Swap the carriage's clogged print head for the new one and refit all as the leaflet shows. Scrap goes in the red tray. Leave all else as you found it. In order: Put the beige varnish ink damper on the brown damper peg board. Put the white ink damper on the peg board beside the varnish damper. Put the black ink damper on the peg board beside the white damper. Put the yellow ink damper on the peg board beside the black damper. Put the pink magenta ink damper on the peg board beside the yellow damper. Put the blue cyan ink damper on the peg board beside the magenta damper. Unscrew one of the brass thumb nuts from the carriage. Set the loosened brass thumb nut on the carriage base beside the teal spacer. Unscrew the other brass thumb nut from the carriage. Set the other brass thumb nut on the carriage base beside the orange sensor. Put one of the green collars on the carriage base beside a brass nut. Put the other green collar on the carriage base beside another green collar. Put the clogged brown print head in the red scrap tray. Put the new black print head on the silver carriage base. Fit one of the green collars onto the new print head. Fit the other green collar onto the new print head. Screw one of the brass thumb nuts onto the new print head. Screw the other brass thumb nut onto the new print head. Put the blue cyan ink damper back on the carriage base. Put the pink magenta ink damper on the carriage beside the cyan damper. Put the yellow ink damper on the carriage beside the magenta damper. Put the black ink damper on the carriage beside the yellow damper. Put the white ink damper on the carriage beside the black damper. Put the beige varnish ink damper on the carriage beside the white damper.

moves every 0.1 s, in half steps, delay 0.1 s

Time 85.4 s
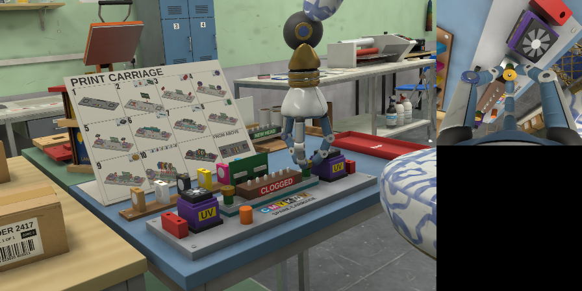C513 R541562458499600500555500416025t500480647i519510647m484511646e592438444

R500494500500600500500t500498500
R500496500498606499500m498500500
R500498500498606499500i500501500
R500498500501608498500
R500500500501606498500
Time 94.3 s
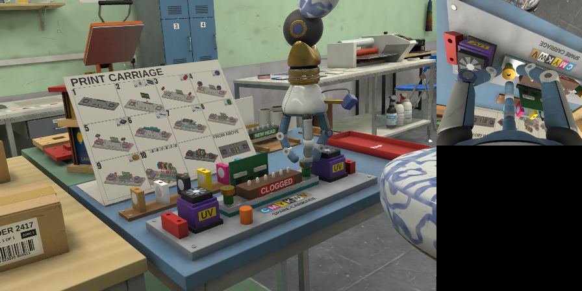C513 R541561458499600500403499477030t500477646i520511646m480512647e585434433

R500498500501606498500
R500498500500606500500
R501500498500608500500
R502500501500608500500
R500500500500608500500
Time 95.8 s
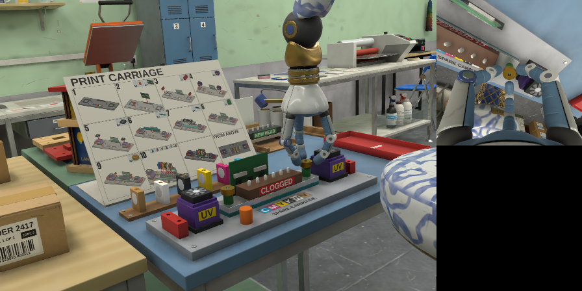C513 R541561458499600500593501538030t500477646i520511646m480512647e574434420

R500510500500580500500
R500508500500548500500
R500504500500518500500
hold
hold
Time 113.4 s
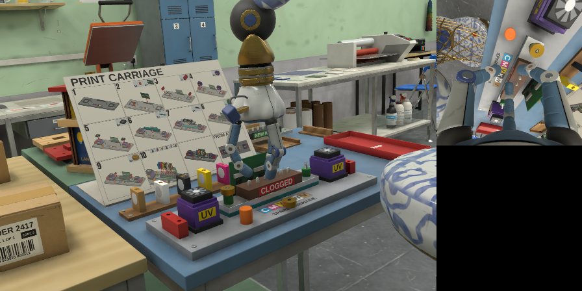C513 R515556430501600500472500596033t500475646i521512646m479512646e569436416

R479500499502598501500
R479500499500598500500
R481500499499596502500
R479500499501596503500
R479500499502596501500
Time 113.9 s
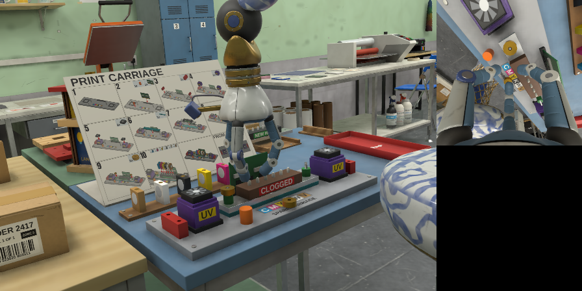C513 R510556430500600500550500587033t500475646i521512646m479512646e565437413

R479502499500598500500
R477502500500596500500
R473504498502594501500
R473508498502574501500
R477512498500546500500e478514496
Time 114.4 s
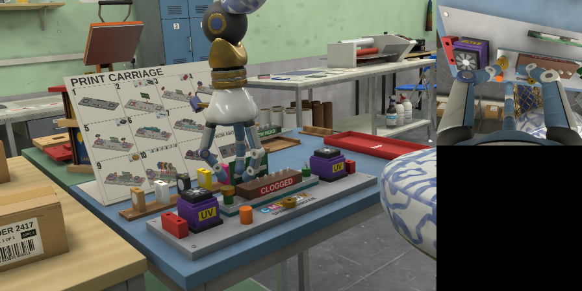C513 R503557429500600500600500509033t500475646i521512646m479512646e558441406

R485510499500522500500
R496508500
R500504500
hold
hold
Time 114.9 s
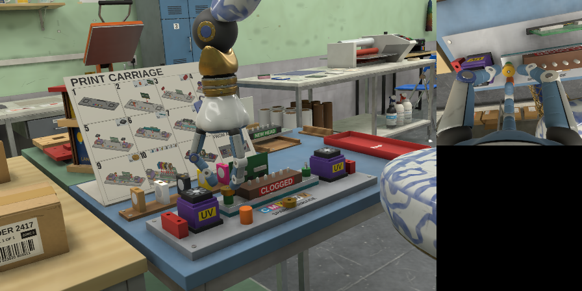C513 R500559429500600500600500494033t500475646i521512646m479512646e556443406

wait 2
R500508500
R498516499500498500500
R498518499
R500512500
R502506501
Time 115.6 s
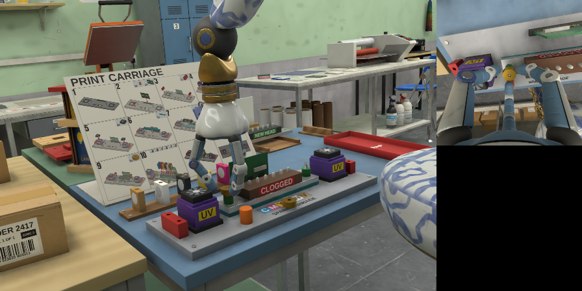C513 R500562429500600500600500495033t500475646i521512646m479512646e554444406

R500504500
hold
hold
Rt500503500i498499500m502499500
Rt500505500i496498500m504498500
Rt500505500
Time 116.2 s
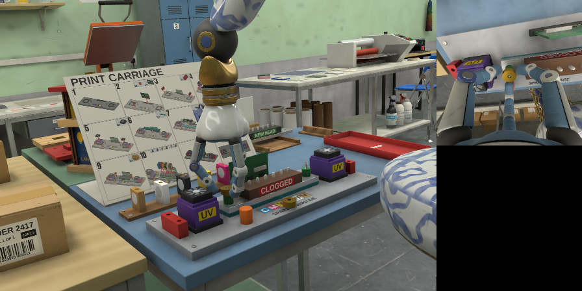C513 R500563429500600500600500495031t500477647i520512647m480512646e554444406

Rt500505500i496498500m504498500
Rt500505500i496497500m504498500
Rt500499500i496497500m504498500
R502500501t500503498i496498498m504498498
Rt500511495i488493493m512493493
Rt500517492i481490488m519489488
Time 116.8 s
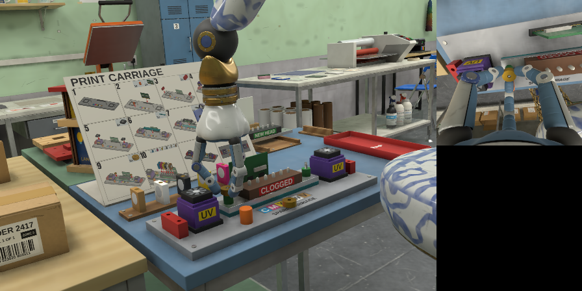C513 R500563429500600500600500495021t500481646i515509646m484509646e554444406

Rt500518491i480489487m521489487
Rm520489488
hold
Ri480488488
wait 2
R500498500500468500500
R502498501500432500500
R502498501500410500500t500514493i484489490m518492490
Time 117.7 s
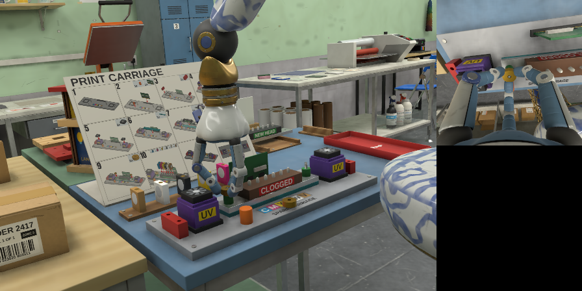C513 R500563429500600500599500511019t500483646i514509646m484507646e554444408

R500498500500400500500t500515493i483488490m519492490
R500498500498394499500t500517492i481487488m521491488
R502498501498392499500m521491488
R502498501500392500500
R500498500499394502500
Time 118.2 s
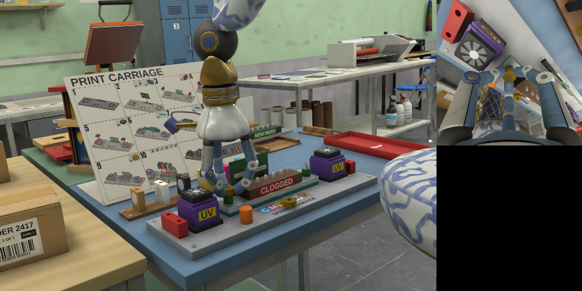C513 R500563429500600500549500587019t500483646i515509646m484508646e556444415

R499498502498394499500
R499498502500394500500
R499498502500394500500
R500498500500392500500
R499498502500392500500
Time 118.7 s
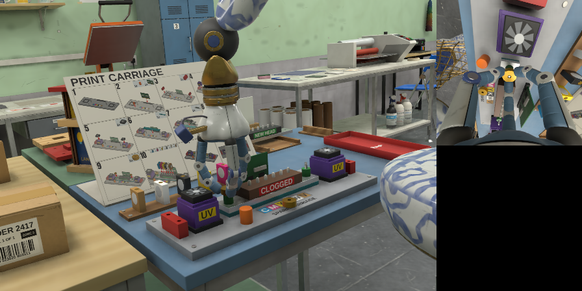C513 R500563429500600500455500589019t500483646i515509646m484508646e558444423

R499498502500394500500e509508538
R499498502500394500500
R499498502498394499500
R500498500498394499500i481486487m521492488
R500498500499392502500
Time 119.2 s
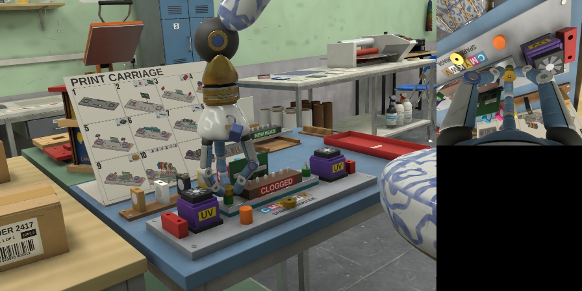C513 R500563429500600500401500512019t500483646i515509646m484508646e560446432

R500498500499392502500
R498498499500394500500
R498498499500394500500
R500498500500392500500
R500498500500392500500
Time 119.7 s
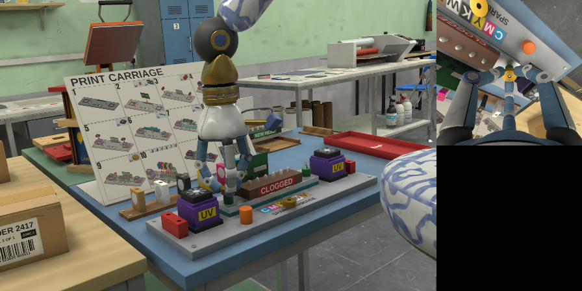C513 R500563429500600500436500423019t500483646i516508646m485509646e562450441

R500498500499394502500
R500498500499394502500
R500498500500394500500e509522538
R500498500500392500500
R500498500499394502500
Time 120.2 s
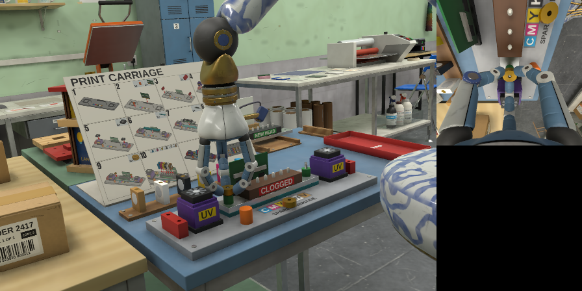C513 R500563429501600500529500404019t500483646i516508646m485509646e564455450

R502498501499404502500
R502498501500420500500
R502498501500452500500i479487487m520490489
hold
Rt500514493i481488488m518491490
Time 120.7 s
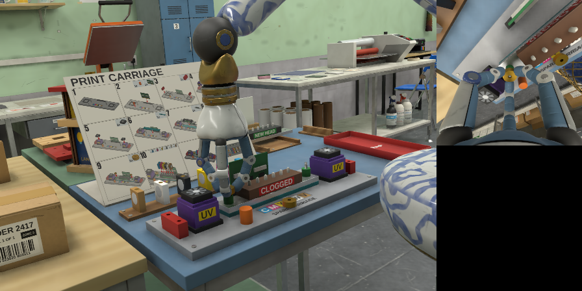C513 R500563429500600500583500444019t500483646i515509646m485509646e565459455

Rt500516492i480487487m520490488
Rt500512494i484490491m516492492
R500498500500502500500t500504498i494496497m506497497
R500498500500504500500t500499500i501500500m499500500
R502498501500506500500t500499500i501500500m499501500
R502496501500512500500t500498500i501501500m499501500
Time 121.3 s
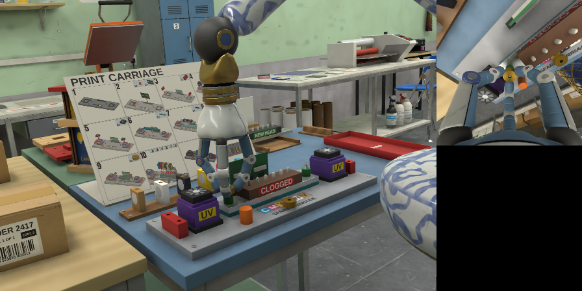C513 R500562429500600500581500442023t500481647i517510647m483510647e565459455

R500494500500538500500t500498500i502501500m499501500
R500492500500568500500t500498499m498501499e498482482
R500490500500592500500t500498500e498478476
R501492498500604500500t500498500i501501500
R501494498500608500500m499500501
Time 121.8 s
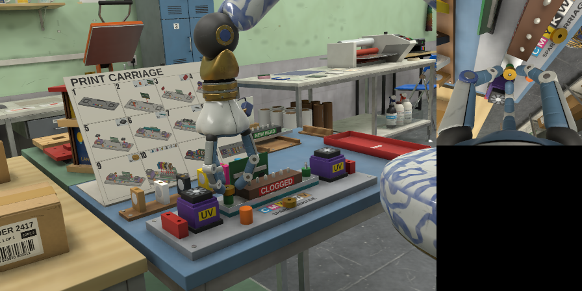C513 R500561429500600500529500404028t500478646i519511647m481511646e565454449

R500498500501610498500i501500500
R500500500499610497500i501500500
R500500500500610500500
R500498500500610500500
R500498500500610500500
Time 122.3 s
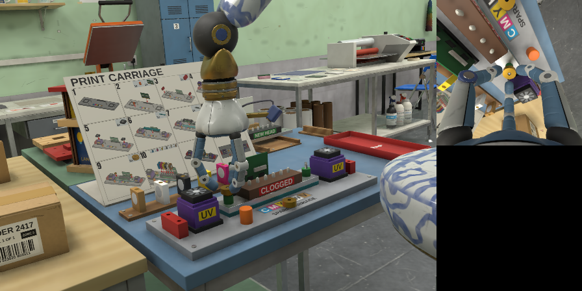C513 R500560429500600500442500419030t500478646i520511647m480511647e563449441

R500500500500610500500
R500500500500610500500
R502498501500610500500
R500500500500612500500
R500500500500610500500e495494474
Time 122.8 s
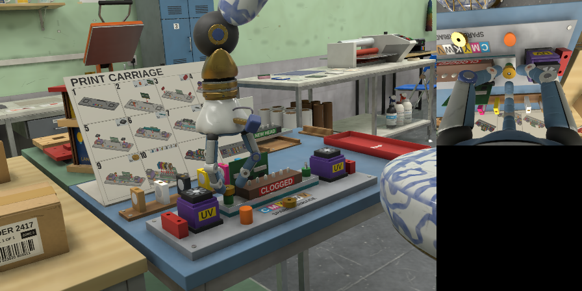C513 R500560429500600500400500507030t500478646i520511647m480511647e561445431

R500500500500610500500
R502500501500610500500
R500498500500610500500
R500498500500610500500
R500500500500610500500
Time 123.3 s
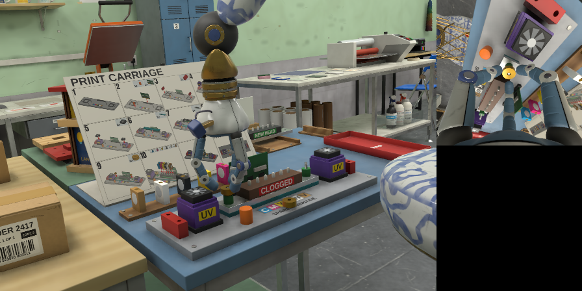C513 R500560429500600500463500593030t500478646i520511647m480511647e559443422

R502500501500612500500
R500500500500610500500
R500500500500610500500
R500500500500610500500
R500500500500610500500
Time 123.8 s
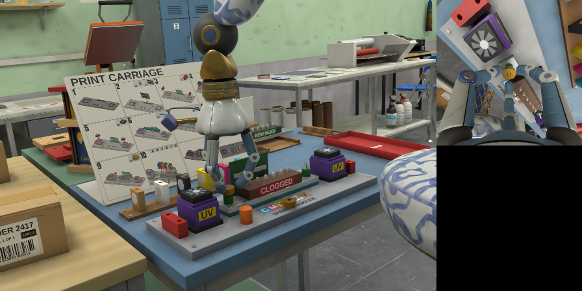C513 R500560429500600500552500585030t500478646i520511647m480511647e558443416

R503504499500608500500
R503508499500600500500
R500512500501584498500e489506485
R499508502501550498500
hold
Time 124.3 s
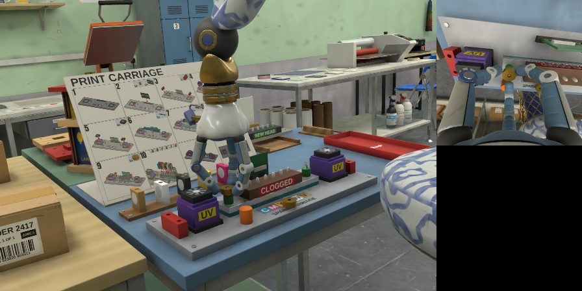C513 R500562429500600500599500514030t500478646i520511647m480511647e555444409

hold
hold
R500500500500498500500t500502500i497498500m503498500
R500500500500496500500t500504500i495497500m505497500
R500500500500494500500m505497500
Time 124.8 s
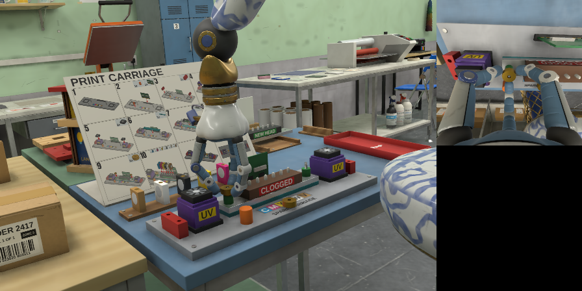C513 R500562429500600500599500513025t500479646i518510647m482510647e555444409

R500500500500488500500t500504501i495497500m506497500
R500500500500462500500t500501500i498499499m503499499
R500500500500432500500t500506497i492495496m510495495
R500500500499410502500t500511494i486491491m516492490
R500498500499396502500t500514493i482489489m520491488
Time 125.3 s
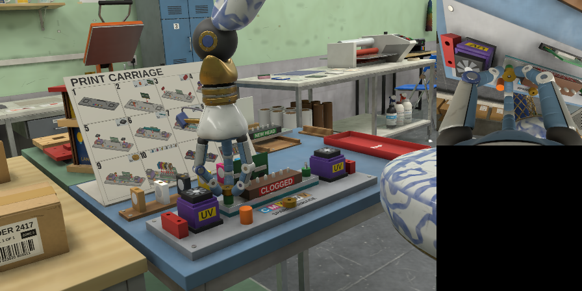C513 R500562429501600500588500547021t500481646i515509647m484508647e555444411

R500498500500390500500m519492489
R500498500500388500500
R500498500500390500500t500512494i483489490
R500498500500390500500i483488490m519493490
R500498500498390499500
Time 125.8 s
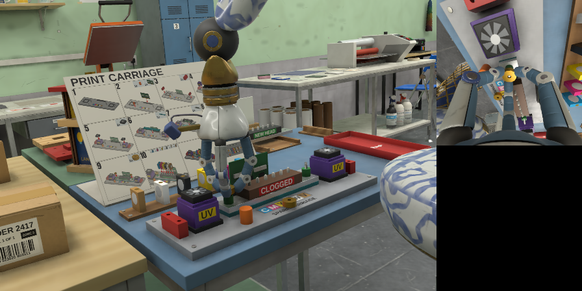C513 R500563429500600501496499600019t500482646i515509646m484507646e557444420

R500498500498390499500
R500498500499390502500
R500498500499390502500
R498496499500388500500
R498496499500390500500e509510540
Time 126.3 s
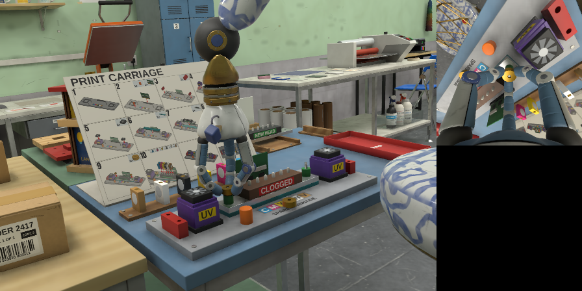C513 R500562429500600500413500549019t500482646i515509646m485507646e559445428

R500498500500390500500
R500498500500390500500
R501496498500388500500m519494490
R501496498500388500500
R500498500500390500500
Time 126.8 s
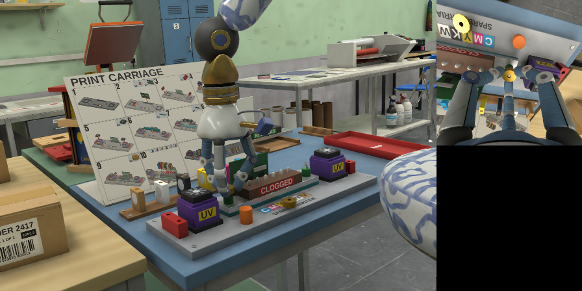C513 R500563429500600500413500451019t500482646i515509647m485508646e562448437

R500496500500390500500
R500496500500390500500
R500496500500390500500
R500498500500390500500
R500496500500390500500e509524540
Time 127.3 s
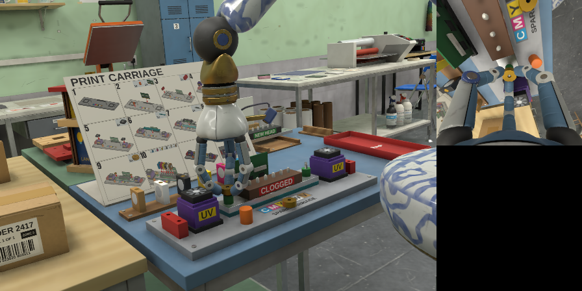C513 R500562429500600500487500401019t500482646i516508647m485508646e563452445

R500496500500390500500
R502498501499392502500
R500496500499400502500
R500496500502416501500
R499496502502450501500
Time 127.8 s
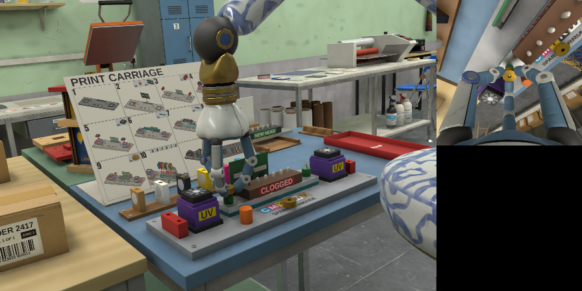C513 R500562429500600500578500438019t500483646i516509647m485509646e565459455

hold
hold
hold
R500500500500500500500
hold
hold
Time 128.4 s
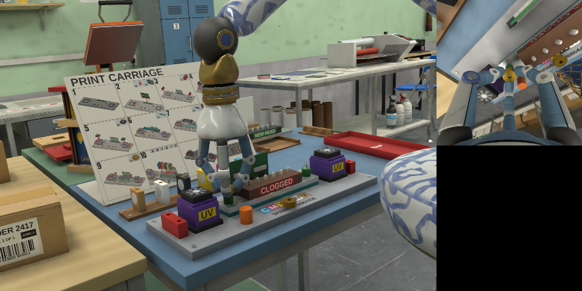C513 R500563429500600500583500445019t500483646i516509647m485509646e565460456

hold
R500500500500500500500
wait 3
R500498500500504500500t500508496i487492492m513496494
R499496502499506502500t500502499i496497498m504499498
R499496502499506502500t500499500i500501500m499500500
R502494501500512500500t500499500i501500500m499500500
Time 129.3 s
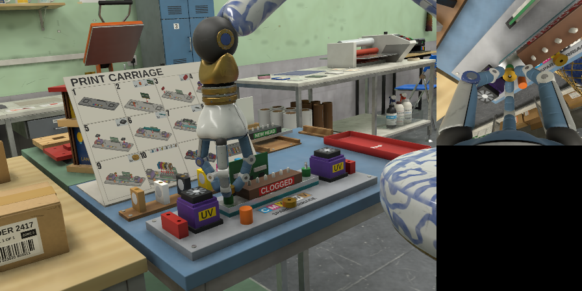C513 R500562429500600500582500442022t500482646i517510647m484510647e565459456

R500494500500538500500t500498500i501500500m499500500
R500492500500568500500t500498500i502501500m499501500
R502490501500590500500t500497500m498501500
R500492500500604500500t500499500
R501496498498610499500i501501500m498501500
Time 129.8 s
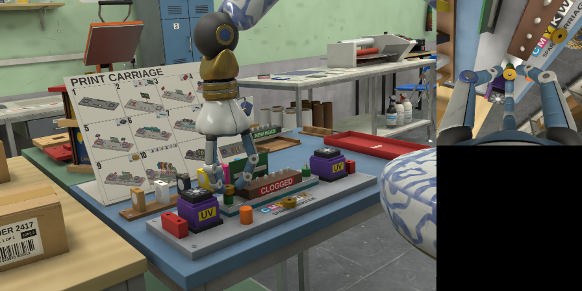C513 R500560429500600500530500405028t500478646i519511647m482511647e565453449

R500498500498612499500t500499500i501501499
R500498500501610498500
R500500500501610498500e492484469
R500500500500610500500
R501500503500610500500
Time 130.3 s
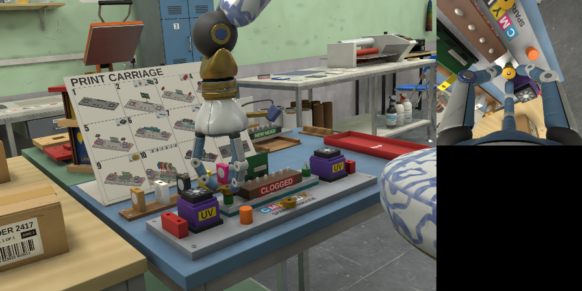C513 R500560429500600500442500418030t500477646i520511646m481511647e563449442

R500500500500610500500
R501500498500610500500
R502500501500610500500
R500498500500610500500
R500498500500610500500
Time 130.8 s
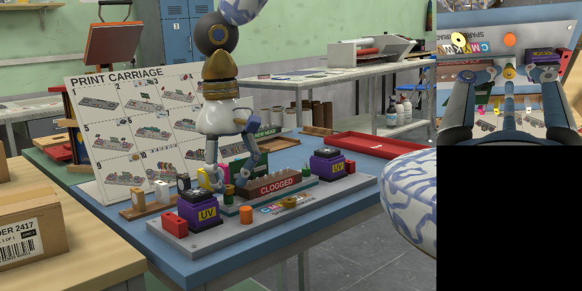C513 R500560429500600500402500518030t500477646i520512646m481511647e561445430

R500500500500610500500
R500500500500610500500
R500500500500610500500
R500500500500610500500
R502500501500610500500e496498477
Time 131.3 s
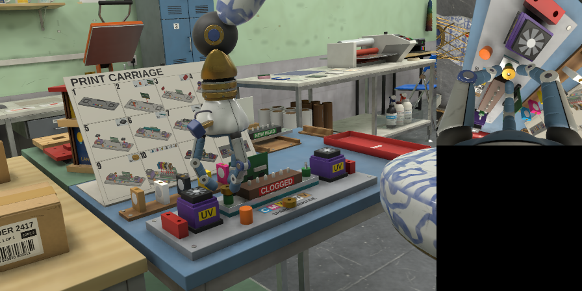C513 R500560429500600500463500593030t500477646i520512646m481511647e559443422

R502498501500612500500
R503500499500612500500
R501500498500610500500
R500500500500610500500
R500500500500610500500
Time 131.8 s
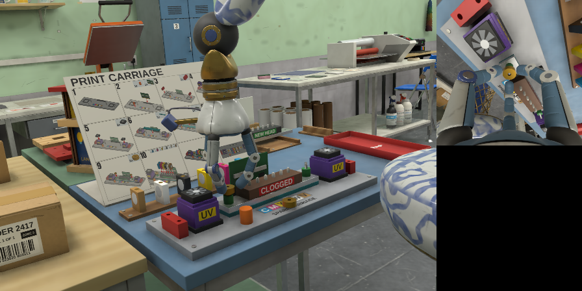C513 R500560429500600500561500579030t500477646i520512646m481511647e557443415

R500502500500608500500
R500508500501598498500
R500512500501582498500
R500508500500550500500
hold
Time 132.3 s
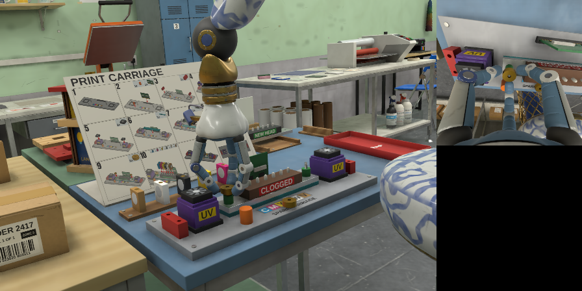C513 R500562429500600499599500512030t500477646i520512646m481511647e555444409

hold
hold
R500500500502496501500t500502500i498499500m503498499
Rt500504500i496498500m505497499
R500500500500494500500m505497500
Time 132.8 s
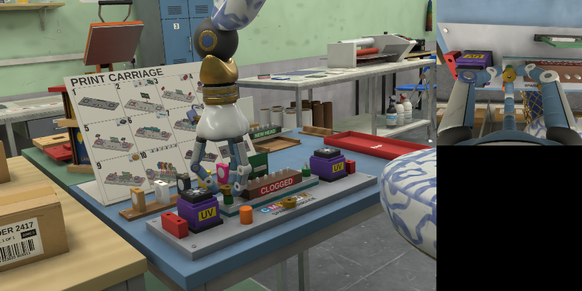C513 R500562429500600500599500513026t500479646i519511646m483510647e555444408

R500500500500488500500t500504500i496498500m501500500
R500498500500462500500t500499500i496498500m499500499
R500498500500432500500t500501500i499499500m503498499
R500500500500408500500t500505498i493495496m510495496
R500500500500396500500t500511495i487491492m517491492
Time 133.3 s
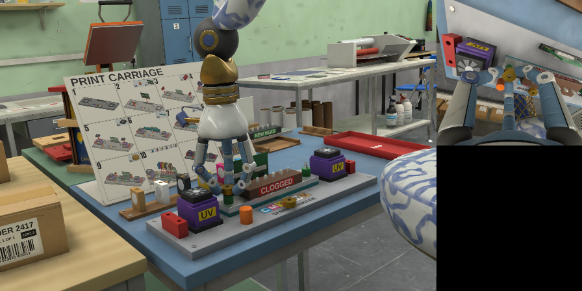C513 R500562429500600500583500556022t500481646i515511647m484509647e556444412

R500500500498392499500t500513494i483489490m519490490e507500537
R500500500498390499500i484489490
R498498499500390500500
R498498499500390500500i485489491
R500498500500390500500
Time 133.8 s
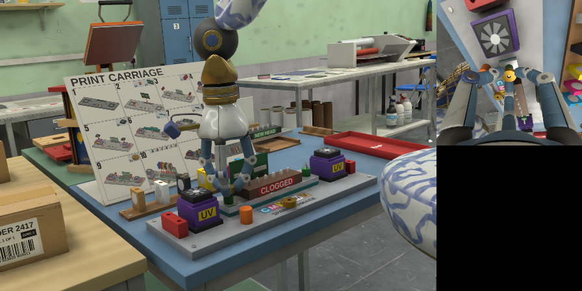C513 R500562429500600500496500600019t500482646i514511646m485508646e557444420

R500498500499390502500i486488491m518490490
R501498498497390501500
R501498498498390499500
R499498497500390500500
R501498498500388500500e509508538
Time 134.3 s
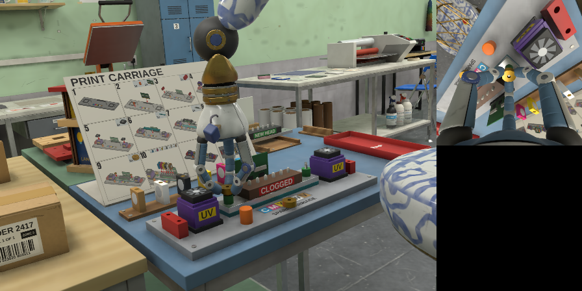C513 R500562429500600500419500558019t500482646i514510646m485508646e559445427

R501498498500388500500
R501498498500390500500
R501498498500390500500
R501498498498390499500
R501498498500390500500
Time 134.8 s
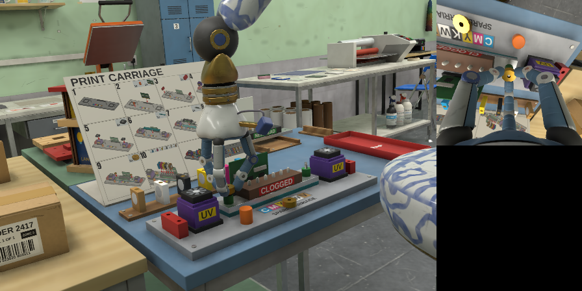C513 R500562429500600500413500451019t500482646i514510646m485508646e561448437

R501498498500388500500
R501498498500390500500
R502498501500390500500e510522542
R502498501500388500500
R502498501500388500500
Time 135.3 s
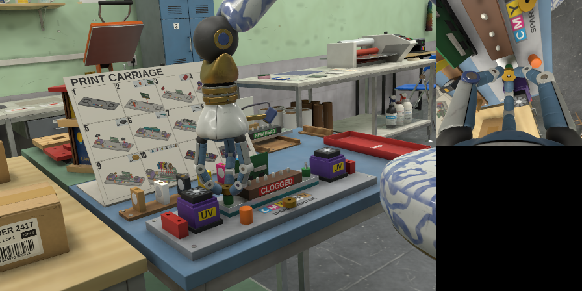C513 R500562429500600500497500400019t500482646i515509646m485508646e563453447

R500498500500390500500
R500498500500392500500
R500498500500400500500
R500498500500416500500t500513493i486489491m516489490
R499498502499450502500
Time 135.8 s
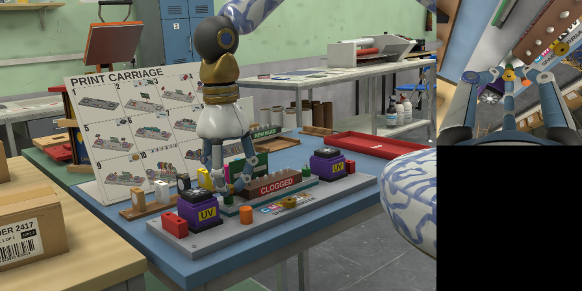C513 R500562429500600500578500438019t500482646i515509646m486508646e565459455

hold
R500498500500498500500
hold
Rt500510496i489492494m513492493
R498498499500504500500t500503499i496497498m504497498
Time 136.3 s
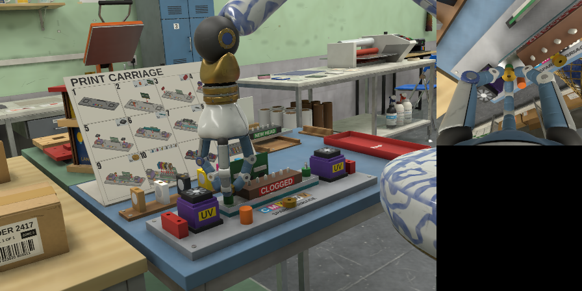C513 R500562429500600500583500444019t500482646i515510646m485508646e565460456

R498498499500506500500t500499500i501500500m499500500
R500498500500506500500t500499500i501500500m499500500
R500496500500510500500t500498500i501501500m499500500
R500494500500538500500t500498499i501501499m498501499
R500492500500568500500e501484485
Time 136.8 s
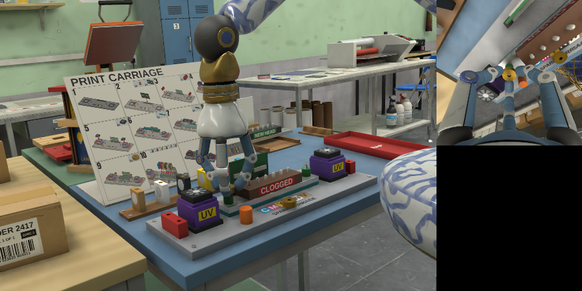C513 R500562429500600500578500437025t500479646i517511647m483509647e565459455

R500492500500592500500t500501500
R501494503498604499500t500500501i502500500m497501500
R500496500498608499500t500499501i502500501
R500498500500610500500
R500500500501612498500
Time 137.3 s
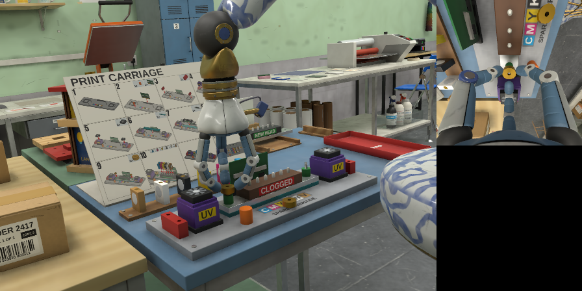C513 R500560429500600500500500400029t500478646i519511646m480511646e565453449

R500500500501612498500t500499500
R500500500500610500500
R501500498500610500500
R500498500500610500500
R500498500500610500500
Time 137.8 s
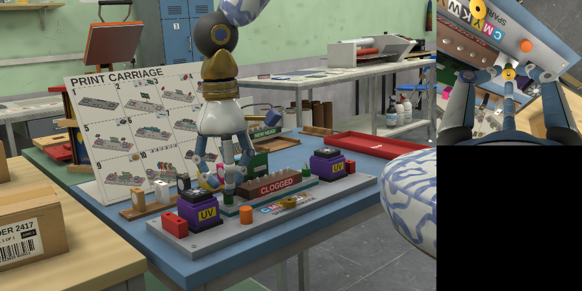C513 R500560429500600500410500457030t500477646i520512647m480511646e562447436

R502500501500610500500e495490474
R502500501500610500500
R499500502500612500500
R500500500500610500500
R500500500500610500500
